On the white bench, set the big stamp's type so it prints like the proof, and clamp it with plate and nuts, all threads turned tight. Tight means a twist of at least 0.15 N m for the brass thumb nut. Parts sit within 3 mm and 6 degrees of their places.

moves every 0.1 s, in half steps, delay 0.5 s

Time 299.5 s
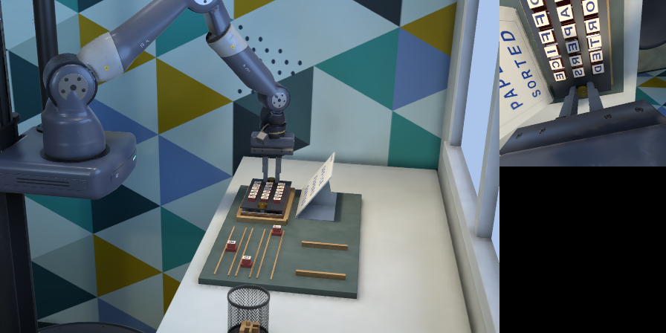C521 R517685702500600499400500504020e470559686

R497498497500512500500
R497498497500510500500
hold
hold
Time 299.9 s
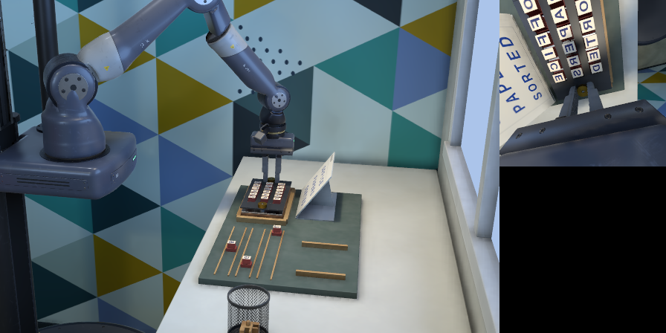C521 R517685702500600499401500511020e470559686

R497498497500508500500
R497498497500514500500
hold
hold
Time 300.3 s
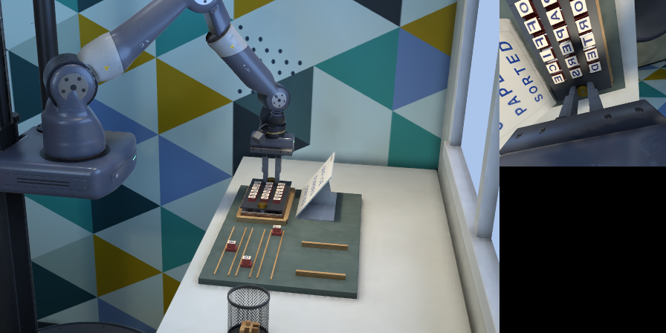C521 R517685702500600499401500516020e470559686

R497498497500508500500
R497498497500514500500
hold
R497498497500504500500
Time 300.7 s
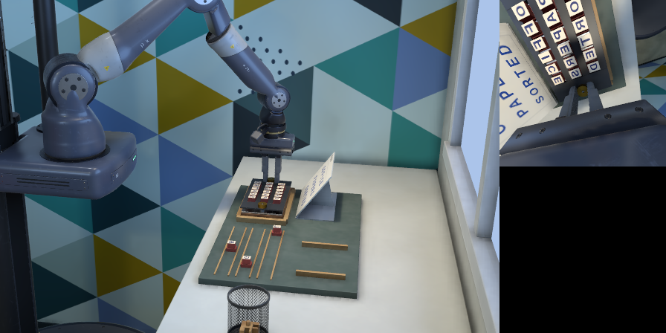C521 R517685702500600499402500521020e470559686

hold
hold
R497498497500508500500
R497498497500514500500
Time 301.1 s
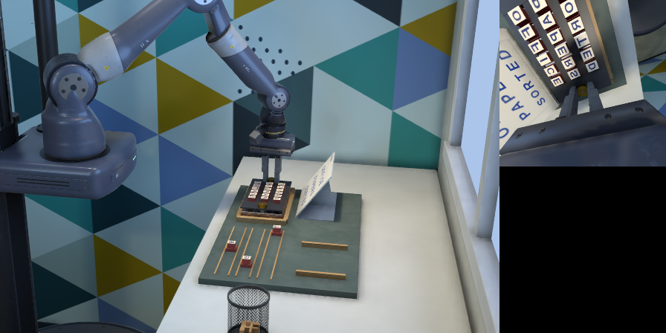C521 R517685702500600499404500527020e470559686

hold
R497498497500504500500
hold
hold
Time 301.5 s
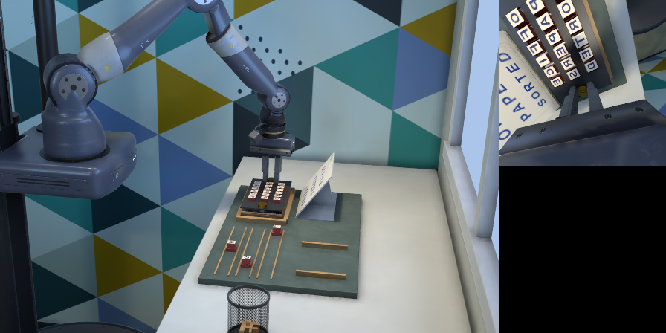C521 R517685702500600499404501529020e470559686

R497498497500508500500
R497498497500514500500
hold
hold
R497498497499508501500
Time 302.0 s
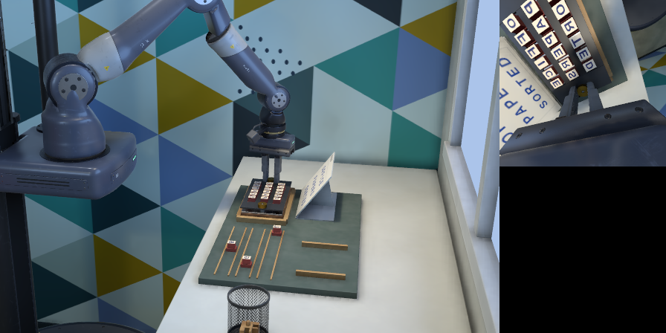C521 R517685702500600499406501534020e470559686

R497498497499514501500
R497498497500512500500
hold
hold
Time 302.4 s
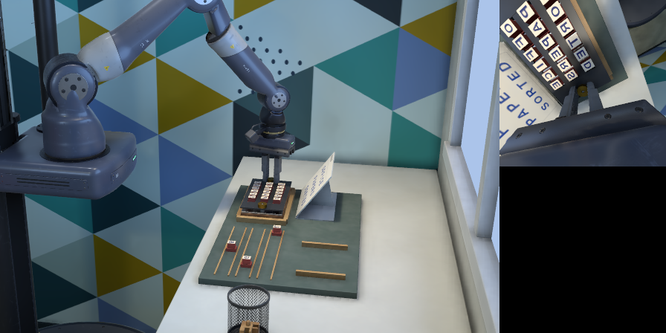C521 R517685702500600499408501540020e470559686

R497498497499508501500
R497498497499512501500
R497498497500510500500
hold
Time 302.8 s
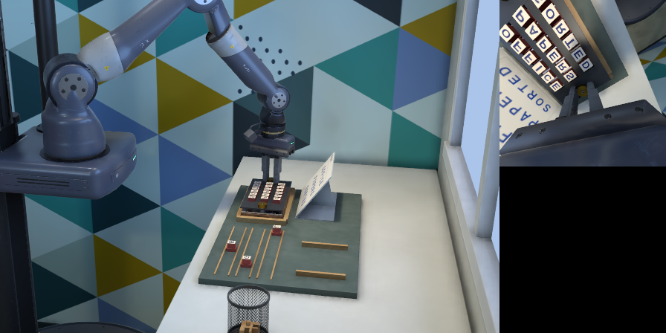C521 R517685702500600499411501545020e470559685

hold
R497498497499508501500
R497498497499512501500
R497498497500510500500
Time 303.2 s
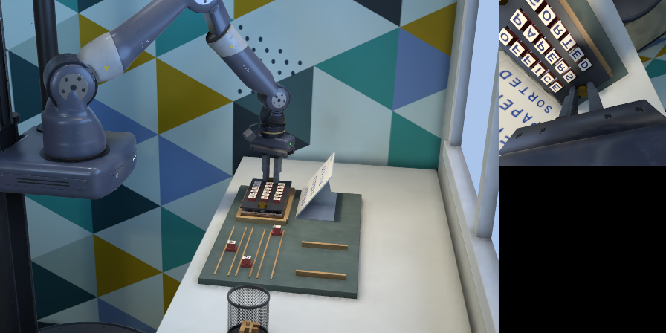C521 R517685702500600499413500549020e470559686

hold
hold
R497498497499508501500
R497498497499512501500
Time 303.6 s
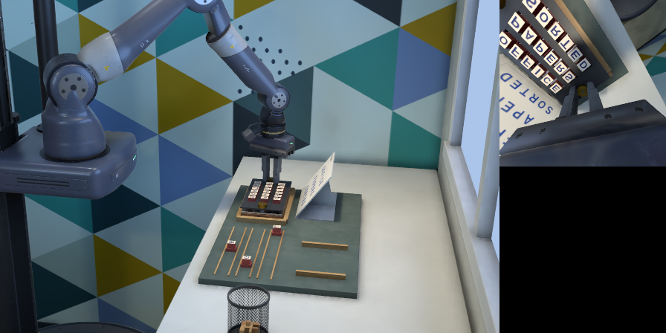C521 R517685702500600499415500553020e470559686

R497498497499510501500
hold
hold
R497498497499508501500
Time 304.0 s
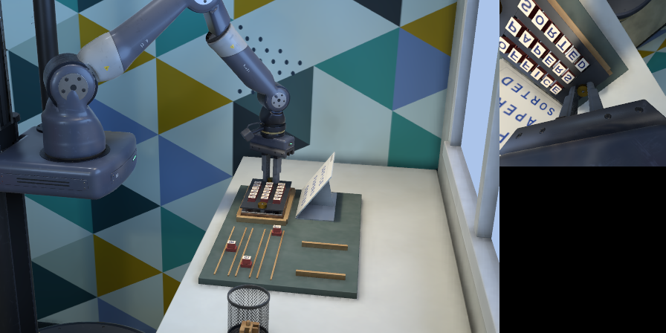C521 R517685702500600499417501556020e470559686

R497498497499512501500
R497498497499510501500
hold
hold
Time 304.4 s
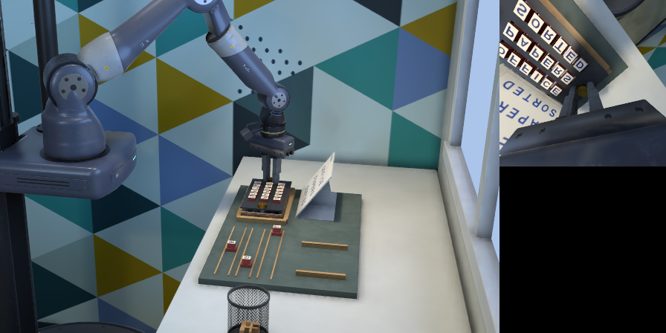C521 R517685702500600499421500561020e470559686

R497498497499502501510
R497498497499500501509
hold
R499498499500500500500
